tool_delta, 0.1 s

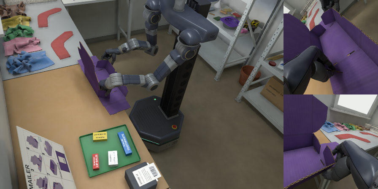R -154 1025 1271, -38 86 -34, -91 -28 30, 30, tips 15 12 125, 15 72 125, 6 43 74, -10 40 66, -22 39 59. L -120 1044 999, -8 100 -3, 53 1 -85, 0, tips 7 -34 123, 19 -40 121, 6 -45 63, -10 -43 55, -22 -42 51. Base. Camera 1087, 7 72 69, 100 -10 0

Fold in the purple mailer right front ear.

R511498504509498481493t501508499i500494499m500500500r499500499l500500500 L503501518499506500500t512467486i505523485m500500500r500500501l500501501 B500500500
